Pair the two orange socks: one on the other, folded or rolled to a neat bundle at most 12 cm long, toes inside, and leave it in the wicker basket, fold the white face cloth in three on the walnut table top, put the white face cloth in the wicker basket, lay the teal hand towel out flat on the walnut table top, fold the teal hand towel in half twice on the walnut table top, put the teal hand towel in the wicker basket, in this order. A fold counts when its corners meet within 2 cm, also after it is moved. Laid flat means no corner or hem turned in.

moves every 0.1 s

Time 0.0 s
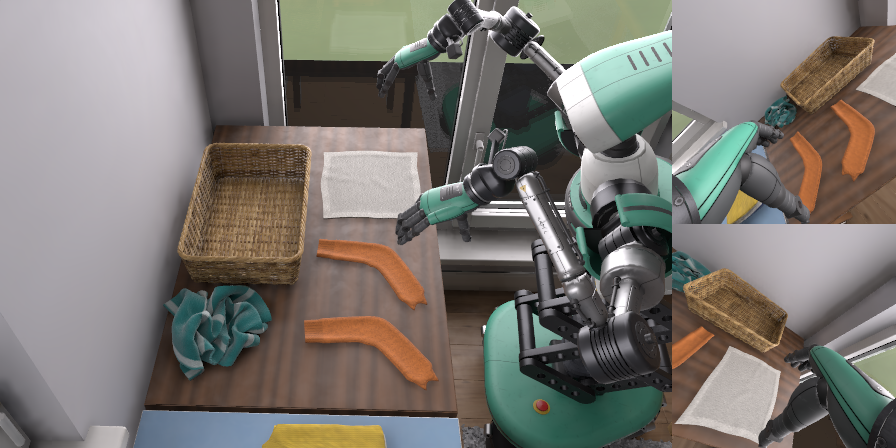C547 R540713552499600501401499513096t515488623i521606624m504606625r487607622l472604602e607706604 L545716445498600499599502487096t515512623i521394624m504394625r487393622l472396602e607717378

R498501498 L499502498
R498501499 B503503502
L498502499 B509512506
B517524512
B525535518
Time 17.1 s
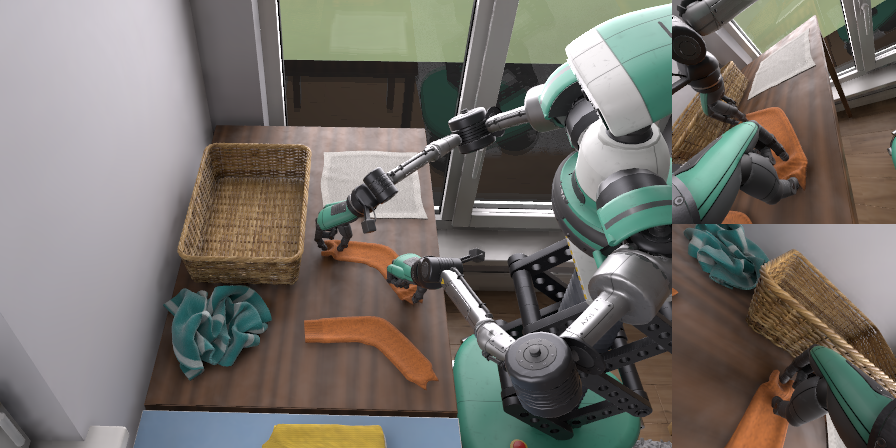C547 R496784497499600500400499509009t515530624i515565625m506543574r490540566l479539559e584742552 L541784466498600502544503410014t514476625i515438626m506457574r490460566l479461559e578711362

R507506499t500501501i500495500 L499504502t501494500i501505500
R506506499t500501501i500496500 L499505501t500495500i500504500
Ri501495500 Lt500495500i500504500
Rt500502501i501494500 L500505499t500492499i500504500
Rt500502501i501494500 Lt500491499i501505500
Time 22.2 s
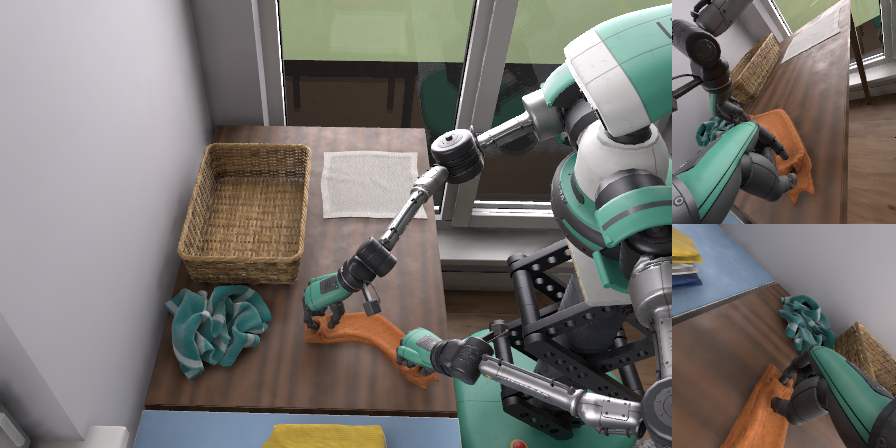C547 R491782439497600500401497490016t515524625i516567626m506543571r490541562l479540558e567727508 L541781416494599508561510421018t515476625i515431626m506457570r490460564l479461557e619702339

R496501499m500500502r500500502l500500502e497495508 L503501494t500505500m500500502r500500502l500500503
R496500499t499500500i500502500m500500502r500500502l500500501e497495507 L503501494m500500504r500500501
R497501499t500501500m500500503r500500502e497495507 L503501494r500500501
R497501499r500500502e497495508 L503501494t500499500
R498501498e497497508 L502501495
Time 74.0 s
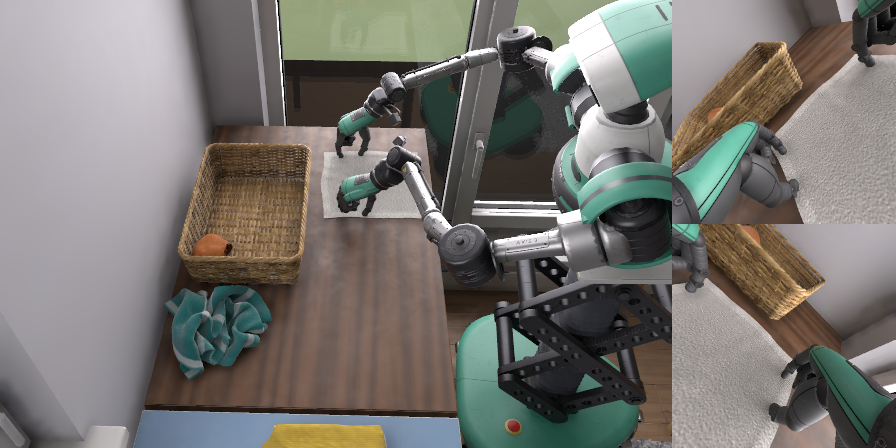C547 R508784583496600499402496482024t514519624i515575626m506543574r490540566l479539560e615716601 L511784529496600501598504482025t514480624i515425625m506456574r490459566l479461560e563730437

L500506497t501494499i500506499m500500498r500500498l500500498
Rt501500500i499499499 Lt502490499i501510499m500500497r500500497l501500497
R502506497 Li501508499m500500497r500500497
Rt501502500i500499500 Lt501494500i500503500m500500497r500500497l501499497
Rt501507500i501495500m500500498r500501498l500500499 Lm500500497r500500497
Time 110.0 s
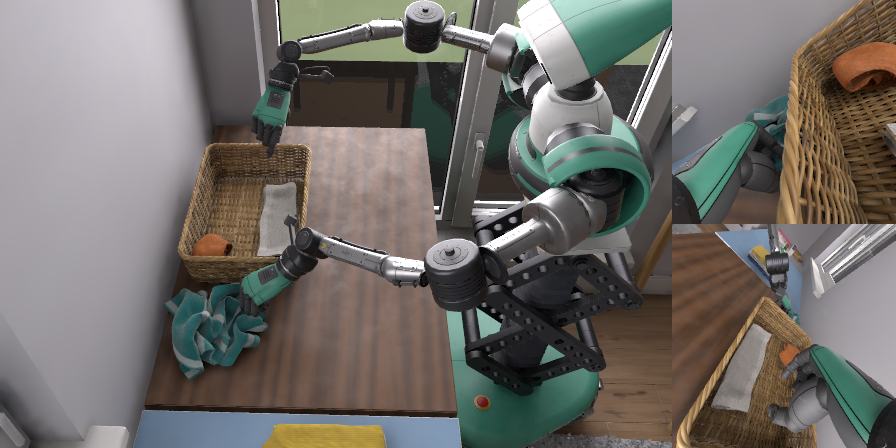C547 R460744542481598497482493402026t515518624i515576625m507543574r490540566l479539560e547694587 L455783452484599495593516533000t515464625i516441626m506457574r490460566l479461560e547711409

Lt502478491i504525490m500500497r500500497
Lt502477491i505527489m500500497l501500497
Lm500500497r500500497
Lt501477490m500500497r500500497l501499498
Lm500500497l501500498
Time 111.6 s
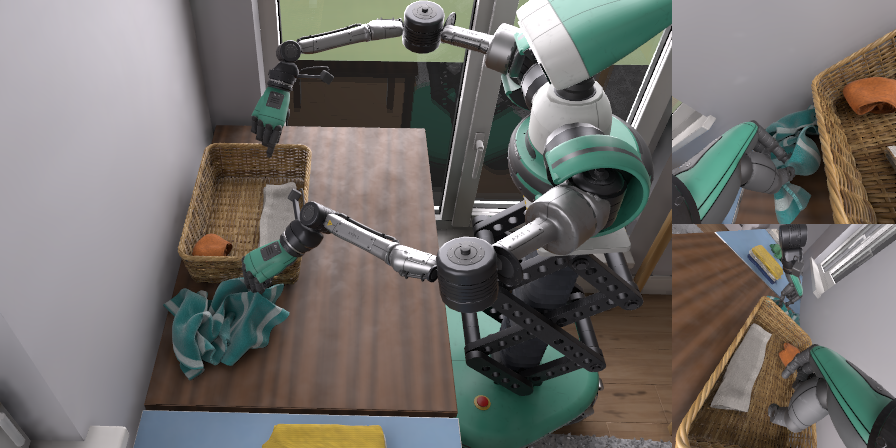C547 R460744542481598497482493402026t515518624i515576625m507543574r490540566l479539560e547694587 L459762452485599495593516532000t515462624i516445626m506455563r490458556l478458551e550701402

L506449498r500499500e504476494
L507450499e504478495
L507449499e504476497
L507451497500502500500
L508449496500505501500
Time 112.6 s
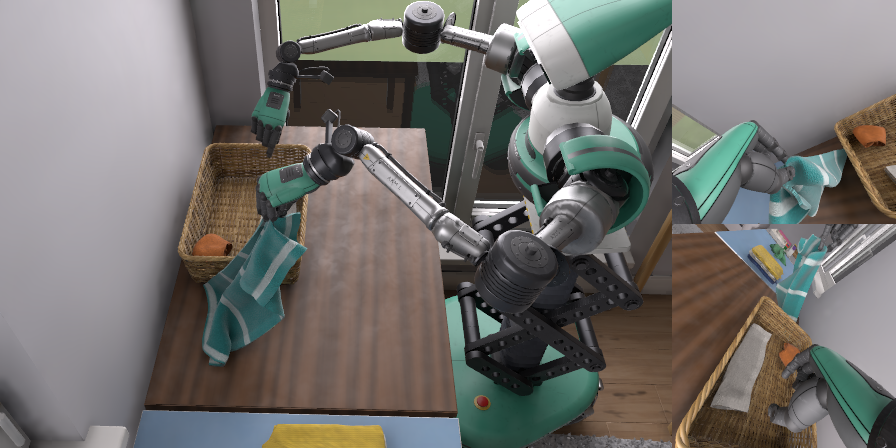C547 R460744542481598497482493402026t515518624i515576625m507543574r490540566l479539560e547694587 L471706448477597500596523514000t516462624i516445626m506455563r490457556l478458551e564685389

L515452489501515506500e518488489
L515453489502515506500
L515452489502515506500
L514452489501516506500
L514452489501516506500
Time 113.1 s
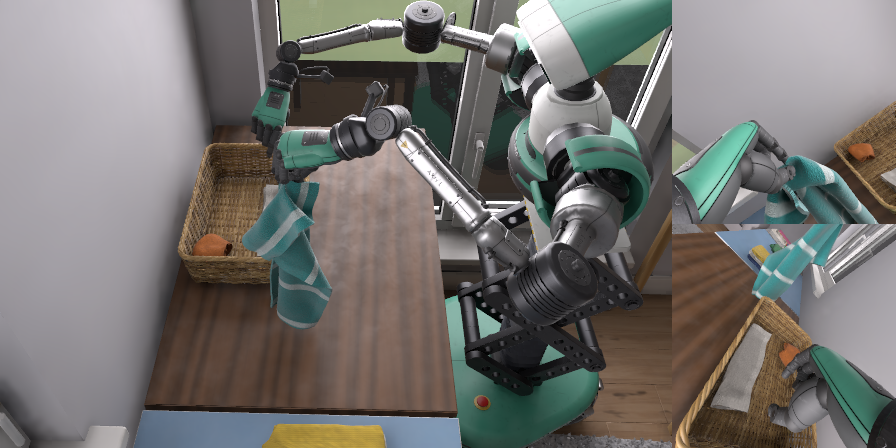C547 R460744542481598497482493402026t515518624i515576625m507543574r490540566l479539560e547694587 L480679443466594509593535488000t517462624i516445626m506455563r490457556l478458551e575683382

L515453489501515506500
L515453488501515506500e505486501
L514455488501515505500
L512458489501514505500
L510464491501512505500
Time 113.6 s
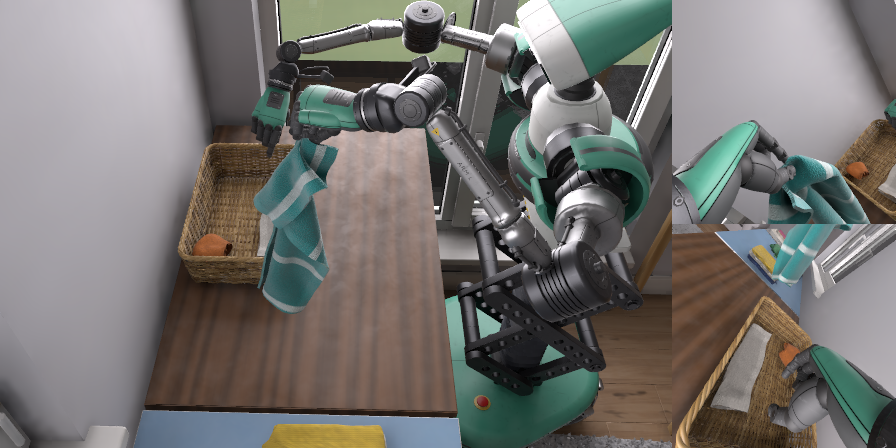C547 R460744542481598497482493402026t515518624i515576625m507543574r490540566l479539560e547694587 L488653439460589521582545464000t517462624i516445626m506455563r490457556l478458551e578680381

L507471493501510504500
L505479494501507502500
L503486495501505501500
L501492497500503501500
L499498498
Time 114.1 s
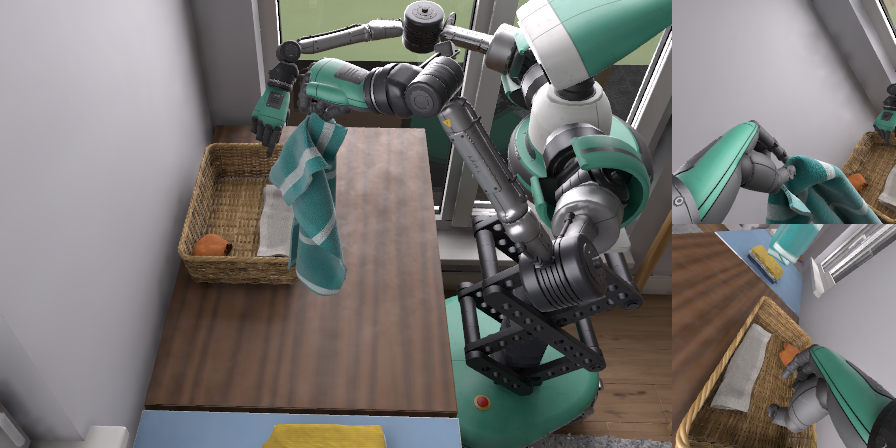C547 R460744542481598497482493402026t515518624i515576625m507543574r490540566l479539560e547694587 L492642437459587526575549455000t517461624i516445626m506455563r490457556l478458551e576677382

hold
L498501498
hold
hold
hold
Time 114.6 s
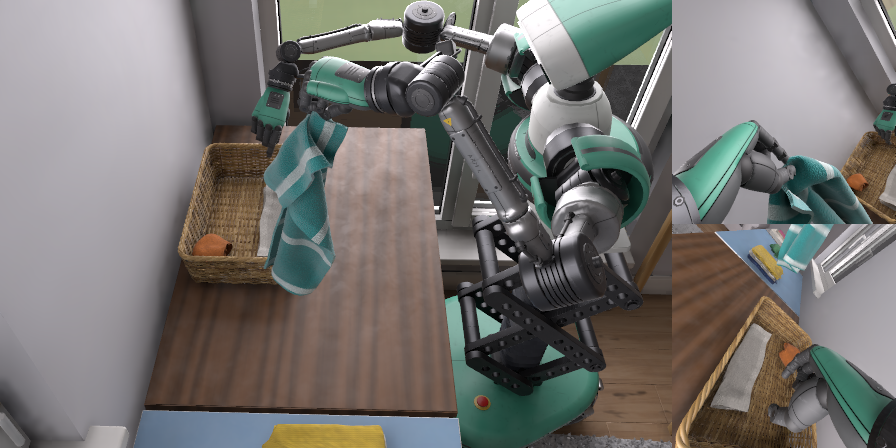C547 R460744542481598497482493402026t515518624i515576625m507543574r490540566l479539560e547694587 L492641437459587526575549455000t517461624i516445626m506455563r490457556l478458551e576677383

B497501500
B487505500
B473510501
B460514501
B452517501
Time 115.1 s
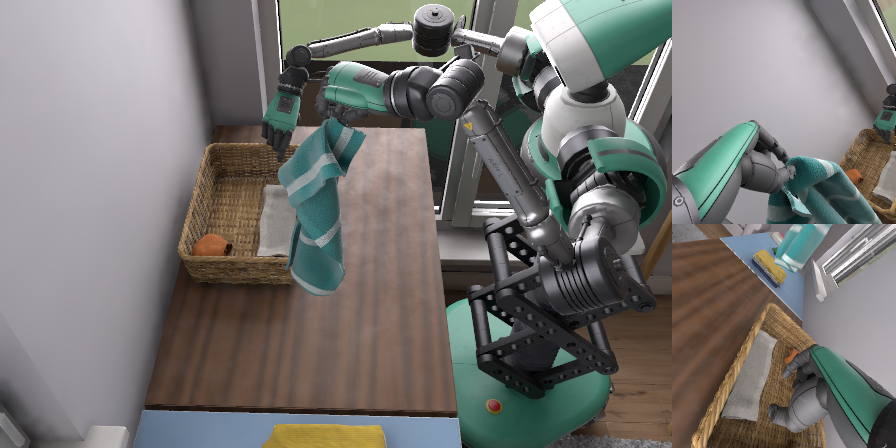C547 R469745538481598496483493402026t515518624i515576625m507543574r490540566l479539560e557694583 L501642433459587526575548455000t517461624i516445626m506455563r490457556l478458551e587677378

B446519502
B445520502
B449519501
B456516501
B465512501
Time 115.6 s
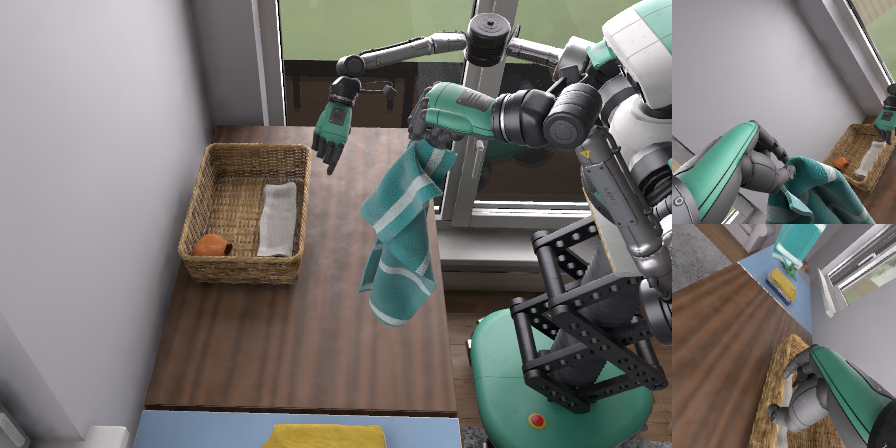C547 R498744525480598497483494402026t515518624i515576625m507543574r490540566l479539560e584694571 L532641420458587526575549456000t517461624i516445626m506455563r490457556l478458551e616677367

B478508501
B491503501
hold
hold
hold
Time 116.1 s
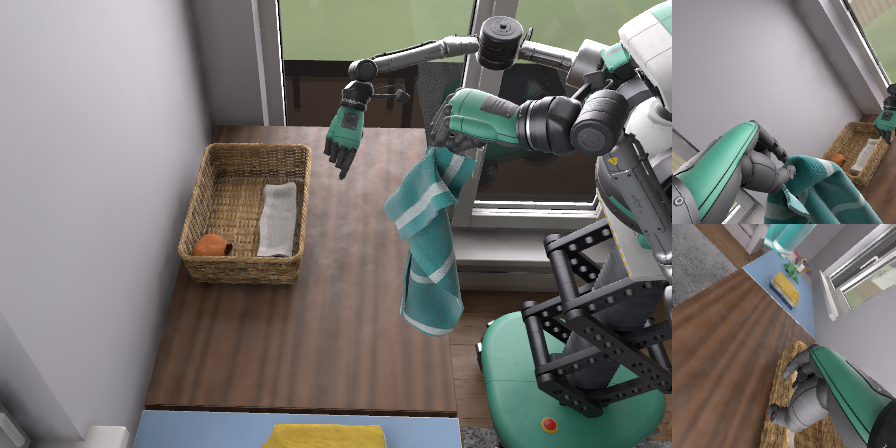C547 R503745524481598497484493402026t515518624i515576625m507543574r490540566l479539560e589694569 L536642419459587526575549456000t517461624i516445626m506455563r490457556l478458551e622677365

hold
hold
L499501498
hold
hold
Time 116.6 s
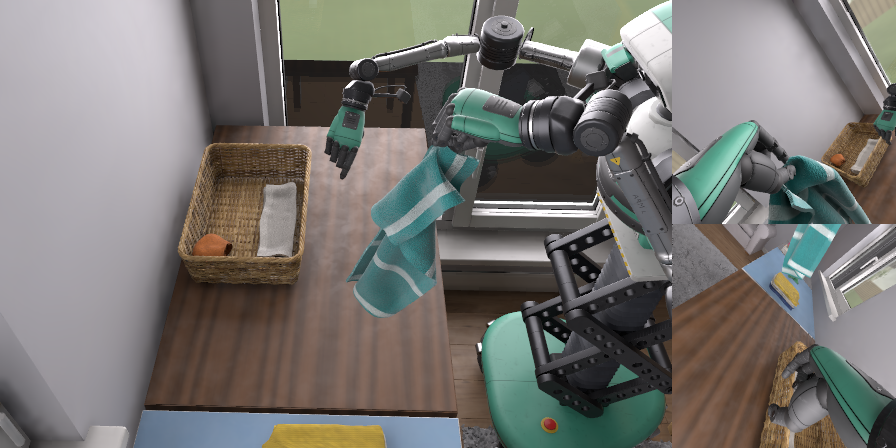C547 R503744523481598497484493402026t515518624i515576625m507543574r490540566l479539560e590694569 L537641418458587526575549456000t517461624i516445626m506455563r490457556l478458551e622677365

hold
L500501497
hold
R498501499
L497502499
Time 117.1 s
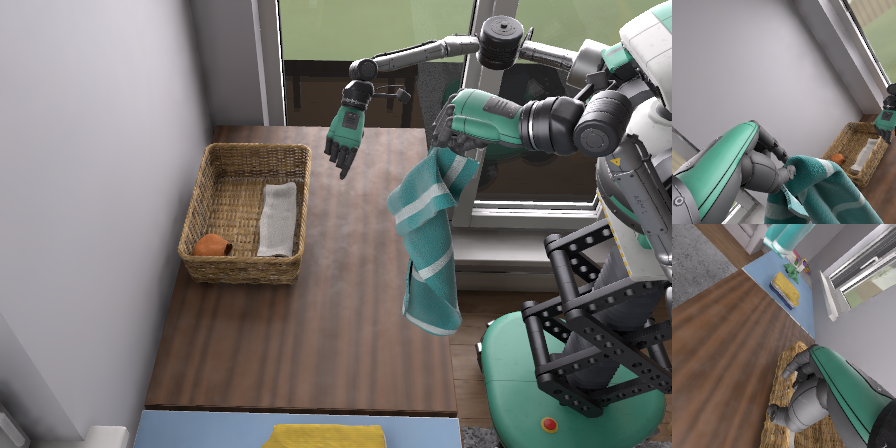C547 R503744523481598497484493402026t515518624i515576625m507543574r490540566l479539560e590694569 L537641418458587526575549456000t517461624i516445626m506455563r490457556l478458551e622677365

hold
R497502499
hold
hold
hold
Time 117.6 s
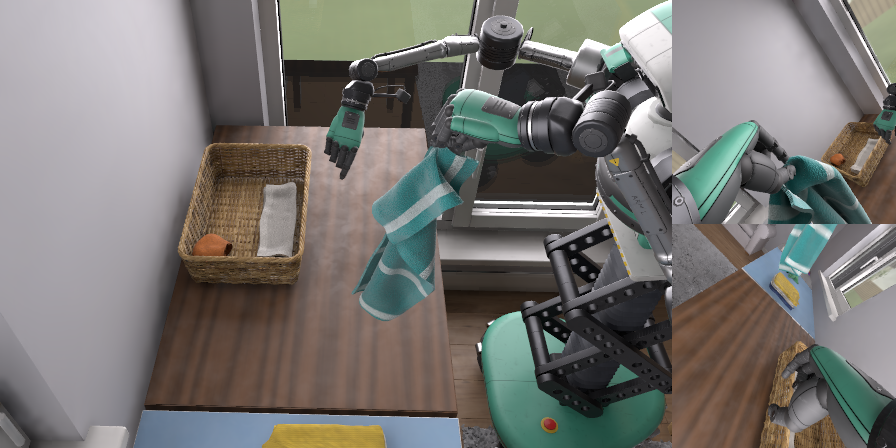C547 R503744523481598497484493402026t515518624i515576625m507543574r490540566l479539560e590694569 L537642418458587526575549456000t517461624i516445626m506455563r490457556l478458551e622677365

L498501499500500500500
hold
hold
hold
hold
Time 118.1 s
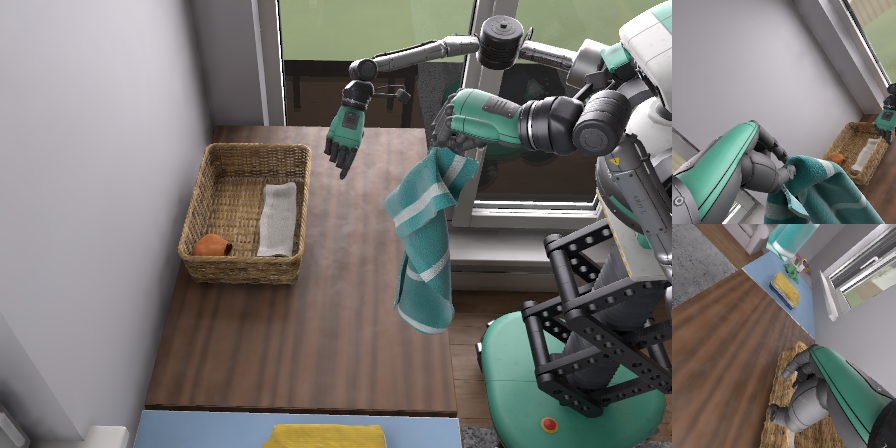C547 R503744523481598497484493402026t515518624i515576625m507543574r490540566l479539560e590694569 L537641418458587526575549456000t517461624i516445626m506455563r490457556l478458551e622677365

hold
hold
hold
hold
hold
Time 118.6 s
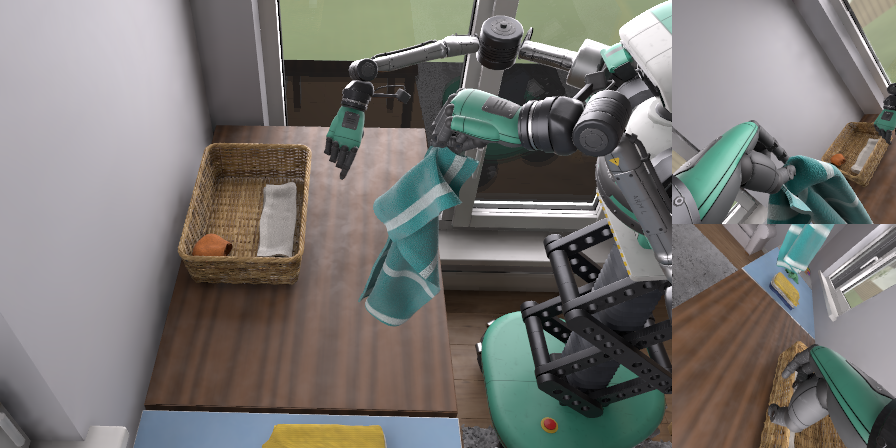C547 R503744523481598497484493402026t515518624i515576625m507543574r490540566l479539560e590694569 L537641418458587526575549456000t517461624i516445626m506455563r490457556l478458551e622677365

hold
hold
hold
hold
hold
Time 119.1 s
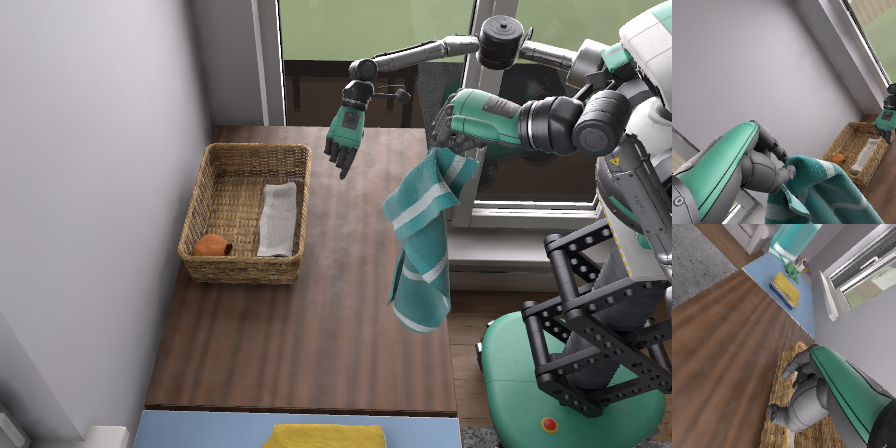C547 R503744523481598497484493402026t515518624i515576625m507543574r490540566l479539560e590694569 L537641418458587526575549456000t517461624i516445626m506455563r490457556l478458551e622677365

hold
hold
hold
hold
hold
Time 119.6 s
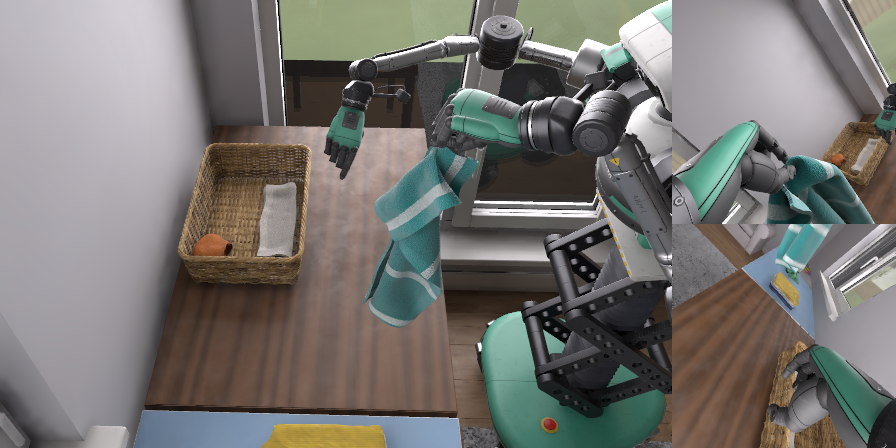C547 R503744523481598497484493402026t515518624i515576625m507543574r490540566l479539560e590694569 L537641418458587526575549456000t517461624i516445626m506455563r490457556l478458551e622677365

hold
hold
hold
hold
hold
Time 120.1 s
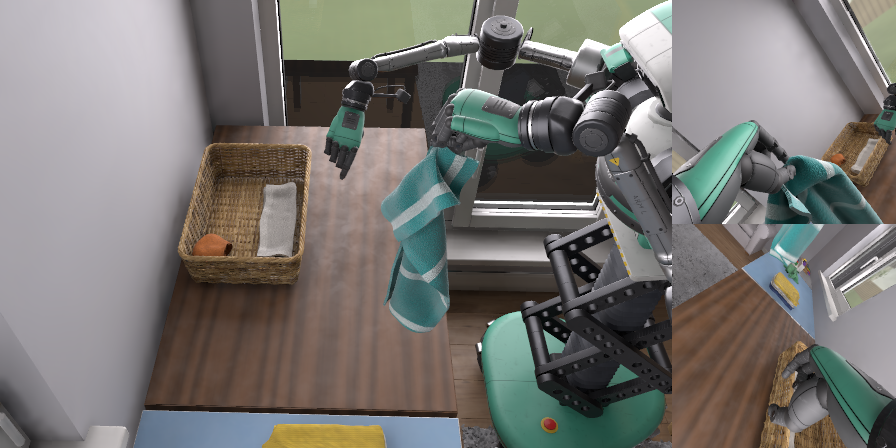C547 R503744523481598497484493402026t515518624i515576625m507543574r490540566l479539560e590694569 L537641418458587526575549456000t517461624i516445626m506455563r490457556l478458551e622677365

hold
hold
hold
hold
hold
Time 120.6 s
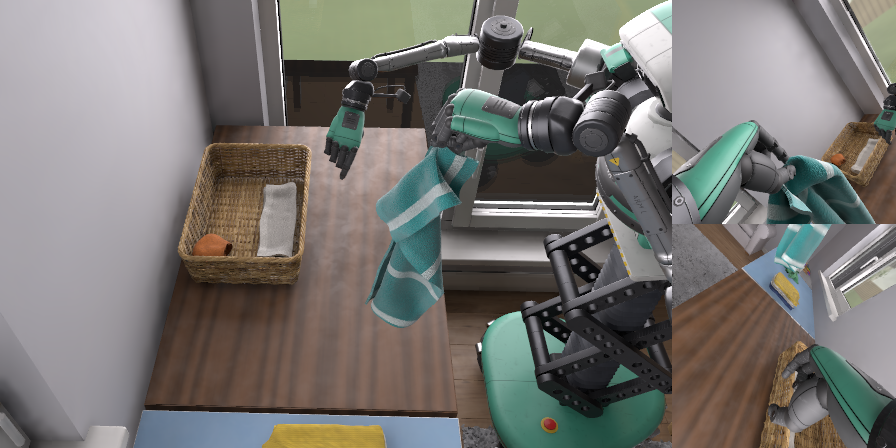C547 R503744523481598497484493402026t515518624i515576625m507543574r490540566l479539560e590694569 L537641418458587526575549456000t517461624i516445626m506455563r490457556l478458551e622677365

hold
hold
hold
hold
hold
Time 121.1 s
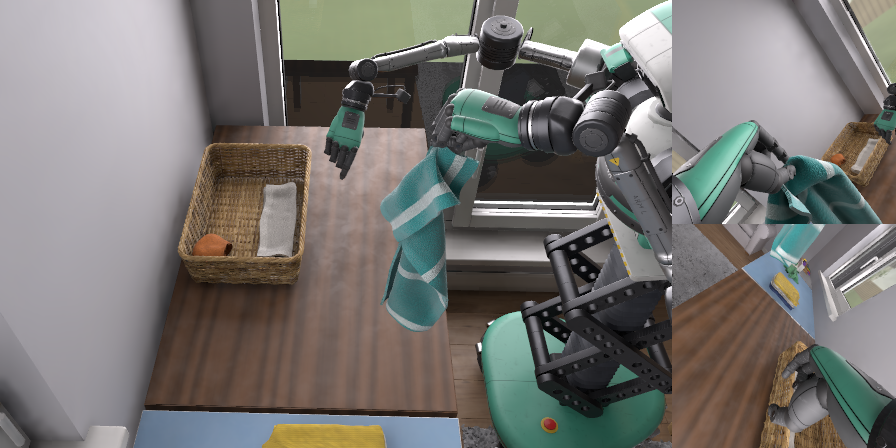C547 R503744523481598497484493402026t515518624i515576625m507543574r490540566l479539560e590694569 L537641418458587526575549456000t517461624i516445626m506455563r490457556l478458551e622677365

hold
hold
hold
hold
hold
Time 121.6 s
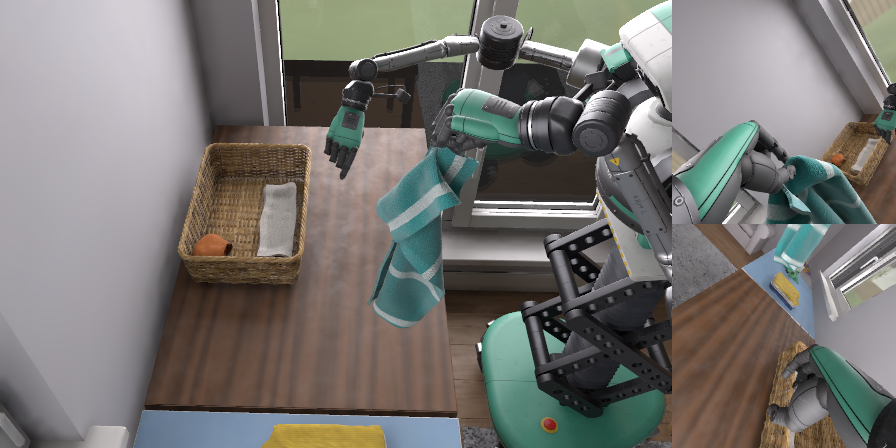C547 R503744523481598497484493402026t515518624i515576625m507543574r490540566l479539560e590694569 L537641418458587526575549456000t517461624i516445626m506455563r490457556l478458551e622677365

hold
hold
hold
hold
hold
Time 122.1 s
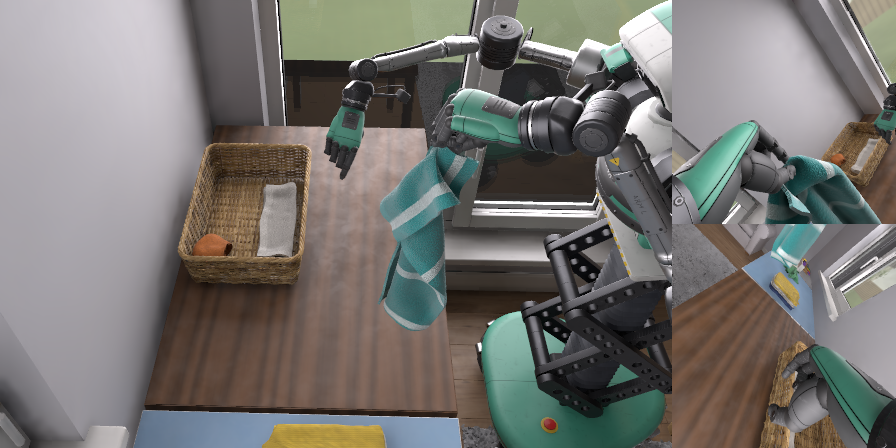C547 R503744523481598497484493402026t515518624i515576625m507543574r490540566l479539560e590694569 L537641418458587526575549456000t517461624i516445626m506455563r490457556l478458551e622677365

hold
hold
hold
hold
hold
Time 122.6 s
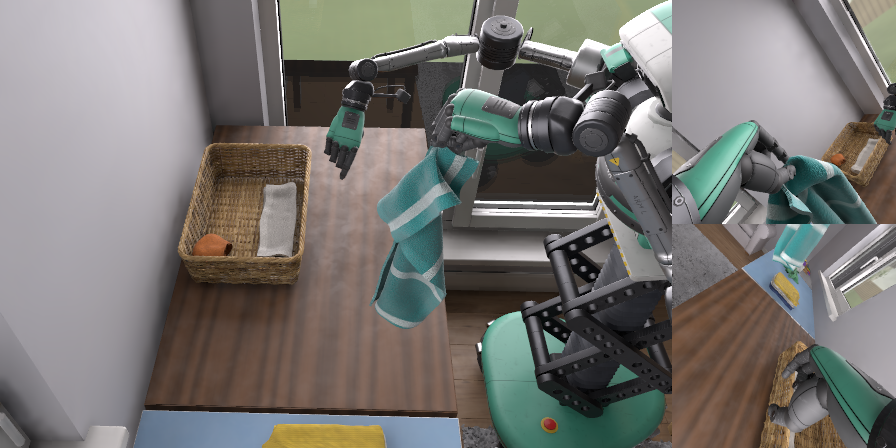C547 R503744523481598497484493402026t515518624i515576625m507543574r490540566l479539560e590694569 L537641418458587526575549456000t517461624i516445626m506455563r490457556l478458551e622677365

hold
hold
hold
hold
hold
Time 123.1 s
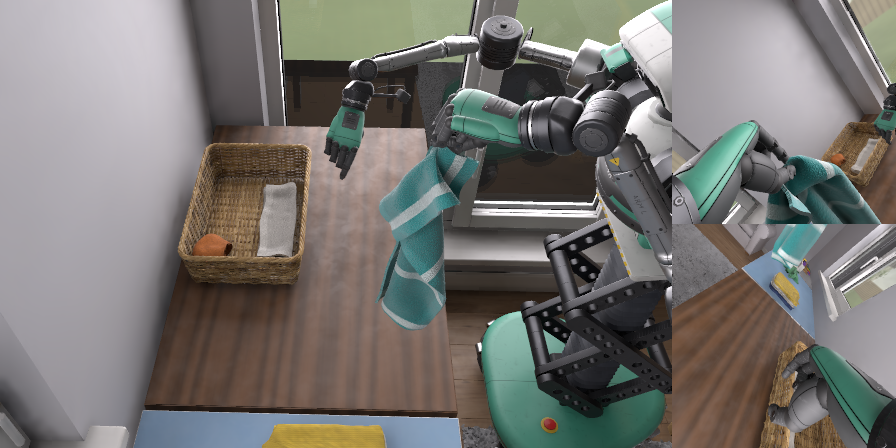C547 R503744523481598497484493402026t515518624i515576625m507543574r490540566l479539560e590694569 L537641418458587526575549456000t517461624i516445626m506455563r490457556l478458551e622677365

hold
hold
hold
hold
hold
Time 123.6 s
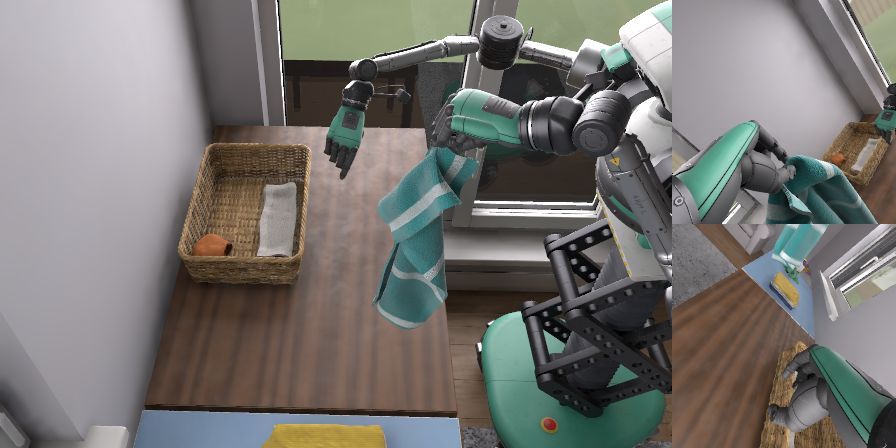C547 R503744523481598497484493402026t515518624i515576625m507543574r490540566l479539560e590694569 L537641418458587526575549456000t517461624i516445626m506455563r490457556l478458551e622677365

hold
hold
hold
hold
hold
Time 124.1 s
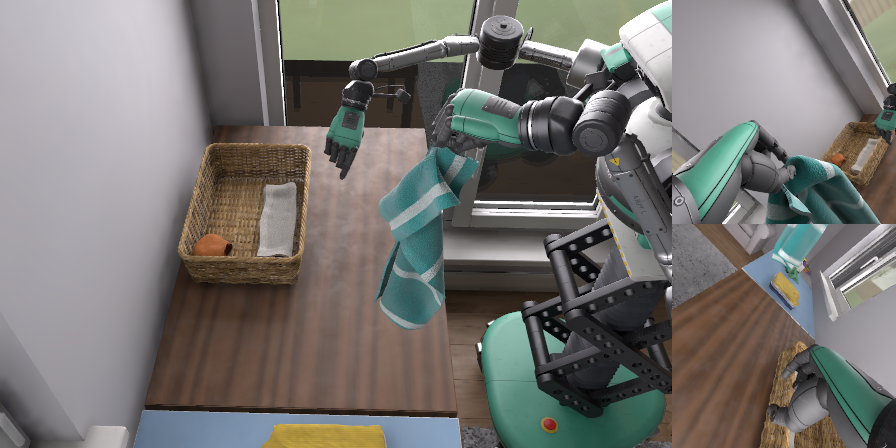C547 R503744523481598497484493402026t515518624i515576625m507543574r490540566l479539560e590694569 L537641418458587526575549456000t517461624i516445626m506455563r490457556l478458551e622677365

hold
hold
hold
hold
hold
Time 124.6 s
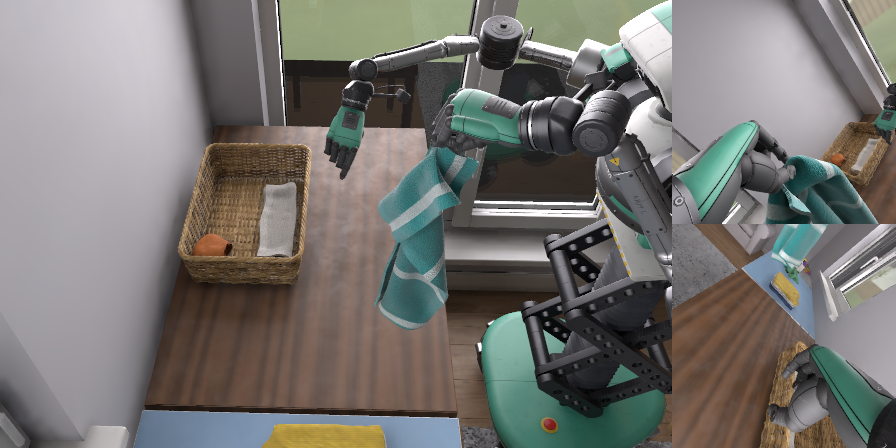C547 R503744523481598497484493402026t515518624i515576625m507543574r490540566l479539560e590694569 L537641418458587526575549456000t517461624i516445626m506455563r490457556l478458551e622677365

hold
hold
hold
hold
hold
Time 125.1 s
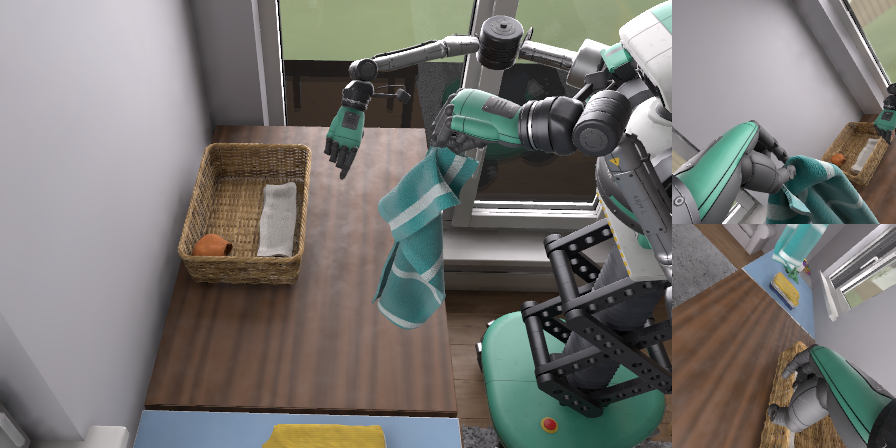C547 R503744523481598497484493402026t515518624i515576625m507543574r490540566l479539560e590694569 L537641418458587526575549456000t517461624i516445626m506455563r490457556l478458551e622677365

hold
hold
hold
hold
hold
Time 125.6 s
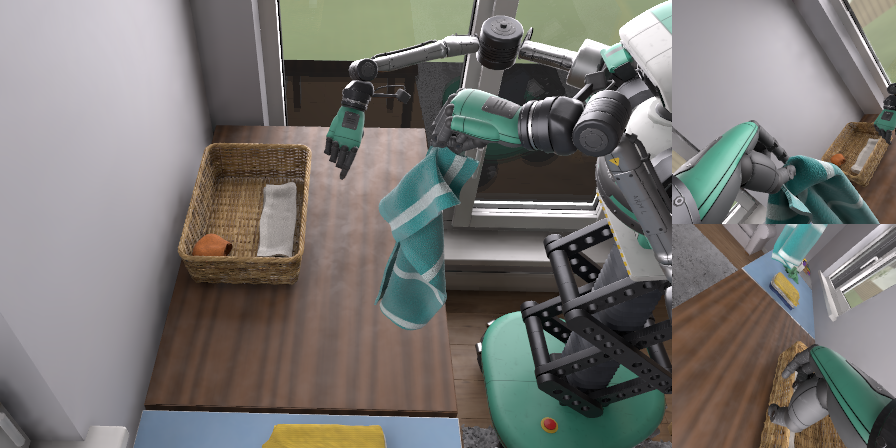C547 R503744523481598497484493402026t515518624i515576625m507543574r490540566l479539560e590694569 L537641418458587526575549456000t517461624i516445626m506455563r490457556l478458551e622677365

hold
hold
hold
hold
hold
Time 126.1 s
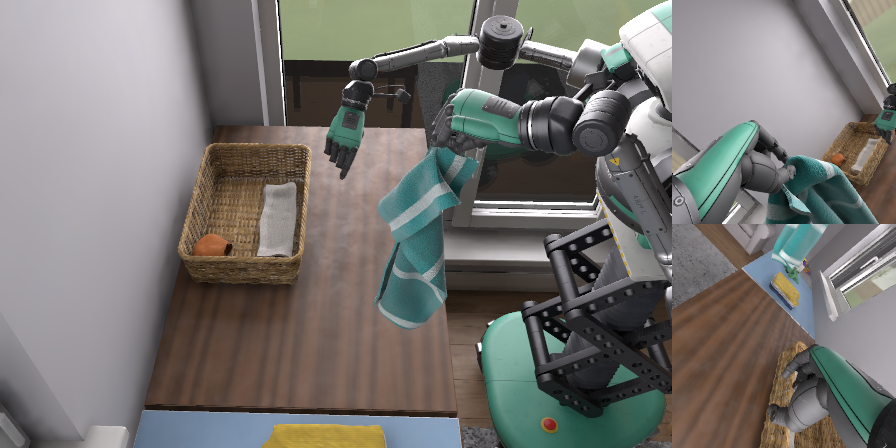C547 R503744523481598497484493402026t515518624i515576625m507543574r490540566l479539560e590694569 L537641418458587526575549456000t517461624i516445626m506455563r490457556l478458551e622677365

hold
hold
R498501501500501500500 L497502502500501500500
R499501504500503499500 L497504506500502500500
R500501507500504499500 L497505512500503499500
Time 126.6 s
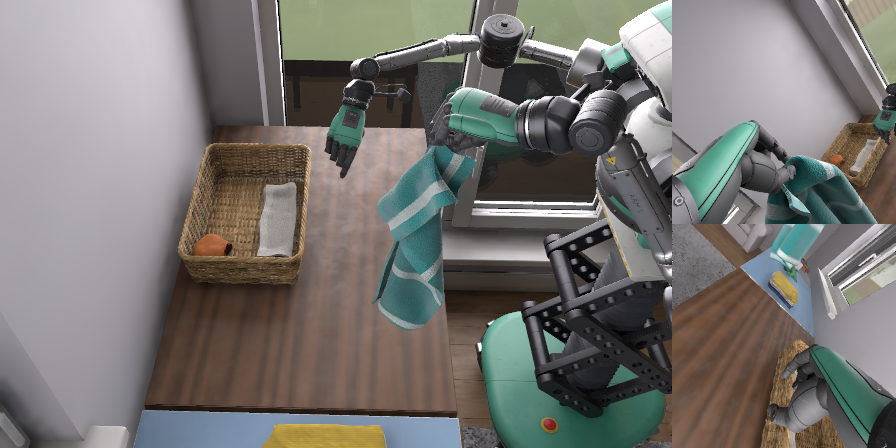C547 R504744525481598497481493402026t515518624i515576625m507543574r490540566l479539560e590694570 L537642420458587526574549455000t517461624i516445626m506455563r490457556l478458551e622678365

R502501509500506499500 L497506517500505499500
R503500513499508498500 L497508523499507500500
R504499516499510498500 L497510529499508500500
R505498520499511498500 L496511535499509499500
R506498523499513497500 L496512539499510499500
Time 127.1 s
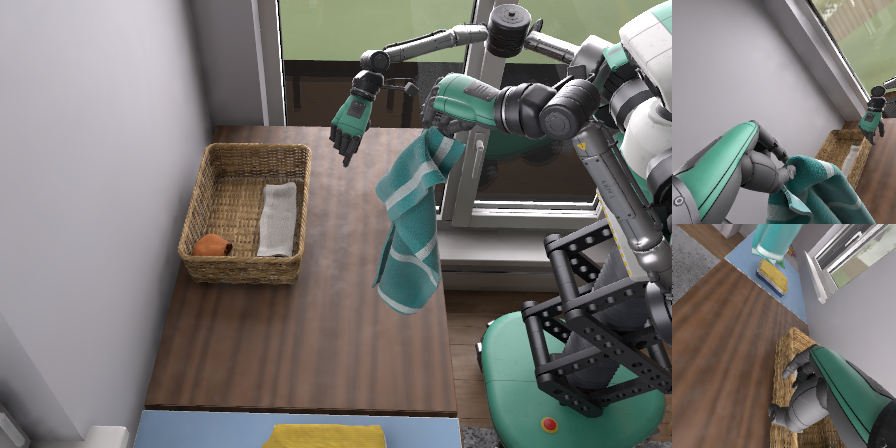C547 R507743534484599499464493407026t515518624i515576625m507543574r490540566l479539560e595692579 L536646436463588530568547444000t518461624i516445626m506455563r490457556l478458551e617678368

R507499524499514497500e527491532 L496514542499511499500e483490516
R508499525499515497500 L495514544500511499500e482489518
R508498525499515497500 L495514543500511499500e479490521
R507497525500515497500 L496513543499511500500e478491523
R507498525500515497500 L495514544499512500500e477491526
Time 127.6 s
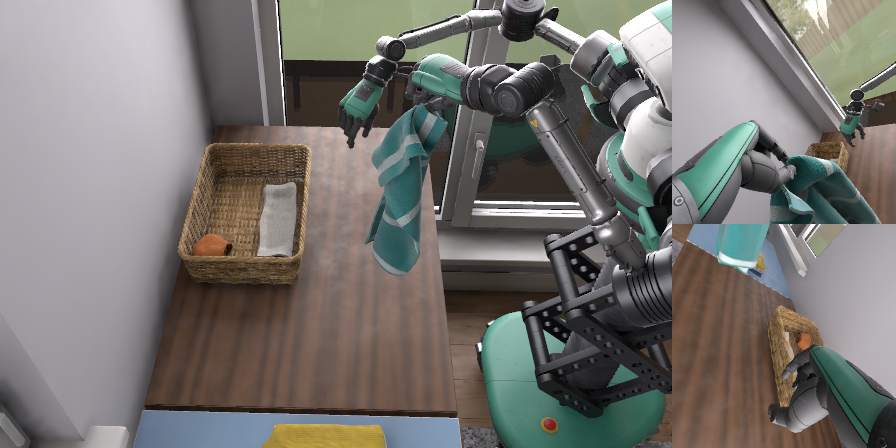C547 R512741548489599501439494421026t515518624i515576625m507543574r490540566l479539560e605687590 L535653461471589535555546430000t518461624i516445626m506455563r490457556l478458551e608677375

R508498525499514497500 L495514544499512499500e478490528
R508499525499514497500 L495515544499511499500
R508498525499515497500 L495513544499511499500
R508497525500515497500 L496513544499511499500
R508498525500515497500 L496514543499511500500
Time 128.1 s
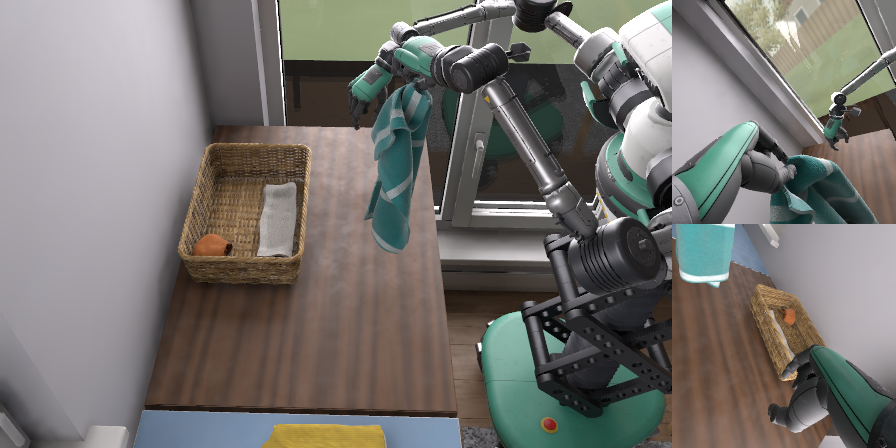C547 R517739562494600501420496441026t515518624i515576625m507543574r490540566l479539560e614685597 L533660485481590538540543419000t518461624i516445626m506455563r490457556l478458551e596677389

R507498524499514497500 L495514542500511500500
R507499523499514497500 L495513541500510499500e484493540
R506499521500512497500 L496512537499509499500e487491540
R505498518500510497500 L497510531499508500500e490490537
R505501514500509498500 L496509524500507500500
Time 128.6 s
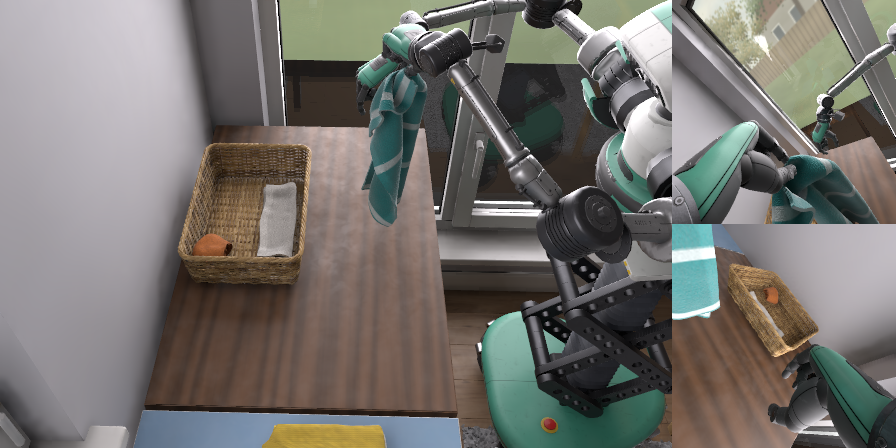C547 R521738574499600500408499460026t515518624i515576625m507543574r490540566l479539560e621684601 L532666506488591539525541412000t519461624i516445626m506455563r490457556l478458551e588677405

R503498510500507499500 L496506519500505500500
R502500507500505499500 L497506513500503500500
R500500505500503499500 L498503509500502500500
L498502504
hold
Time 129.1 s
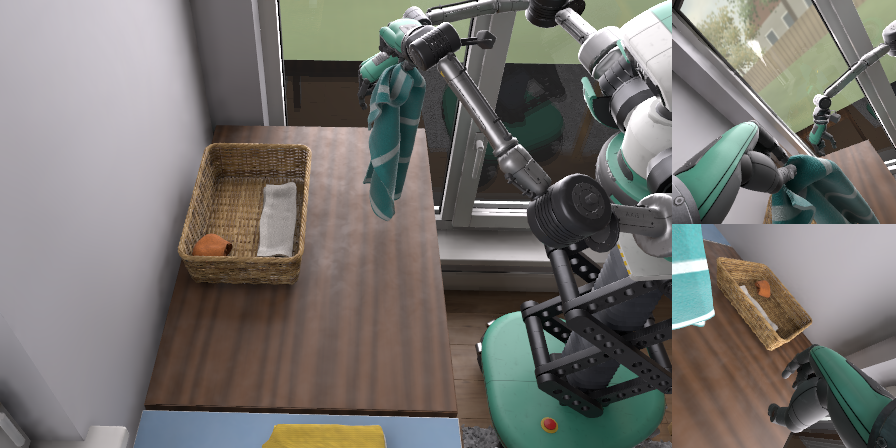C547 R522738577500600500406500467026t515518624i515576625m507543574r490540566l479539560e623684603 L532668512490591540521541411000t519461624i516445626m506455563r490457556l478458551e586677412

hold
hold
hold
R499501499
L498501498
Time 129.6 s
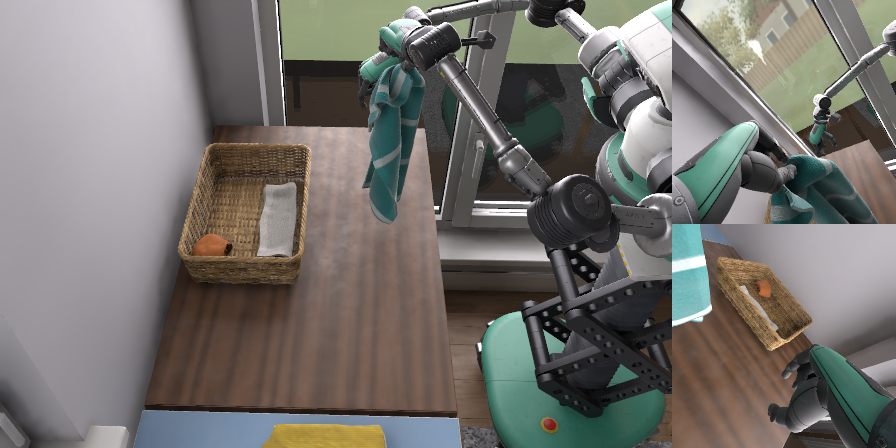C547 R522738577500600500406500466026t515518624i515576625m507543574r490540566l479539560e623684603 L532668512490591540521541411000t519461624i516445626m506455563r490457556l478458551e586677412

R499500499
hold
hold
hold
hold
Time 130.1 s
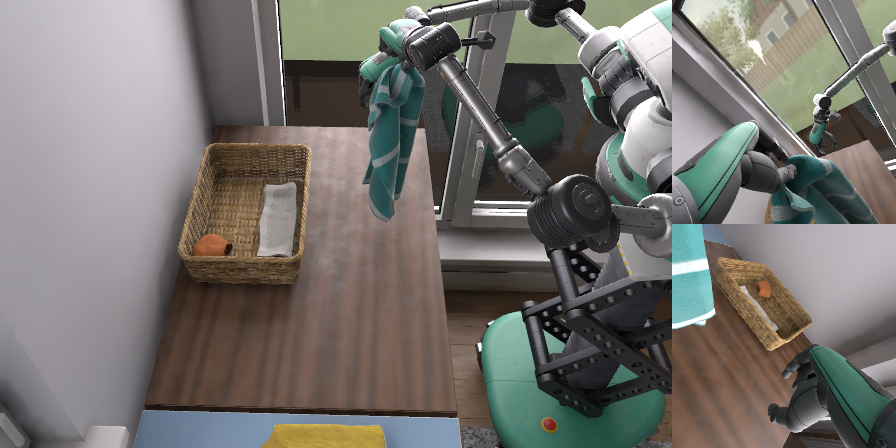C547 R522737577500600500406500466026t515518624i515576625m507543574r490540566l479539560e623684603 L532668512490591540521541411000t519461624i516445626m506455563r490457556l478458551e586677412

hold
hold
hold
hold
hold
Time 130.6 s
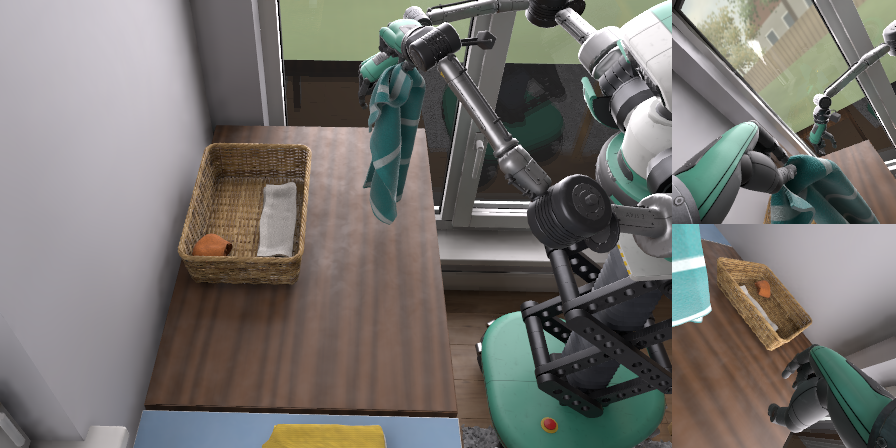C547 R522737577500600500406500466026t515518624i515576625m507543574r490540566l479539560e623684603 L532668512490591540521541411000t519461624i516445626m506455563r490457556l478458551e586677412

hold
hold
hold
hold
hold
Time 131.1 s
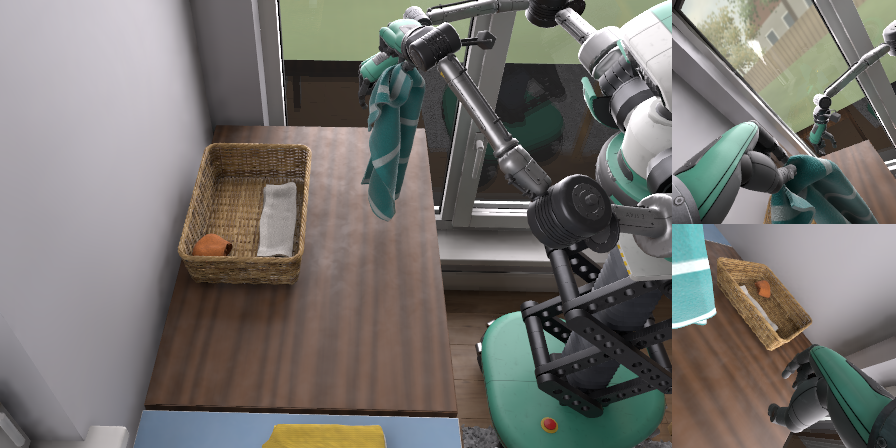C547 R522737577500600500406500466026t515518624i515576625m507543574r490540566l479539560e623684603 L532668512490591540521541411000t519461624i516445626m506455563r490457556l478458551e586677412

hold
hold
hold
hold
hold
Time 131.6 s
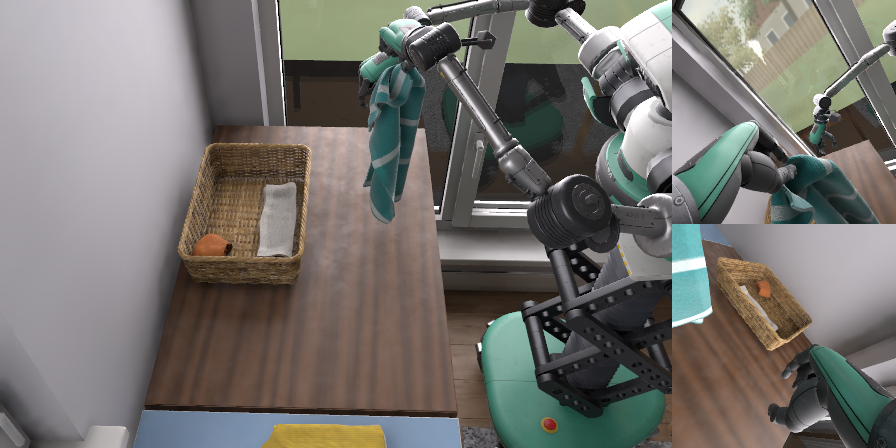C547 R522737577500600500406500466026t515518624i515576625m507543574r490540566l479539560e623684603 L532668512490591540521541411000t519461624i516445626m506455563r490457556l478458551e586677412

hold
hold
hold
hold
hold
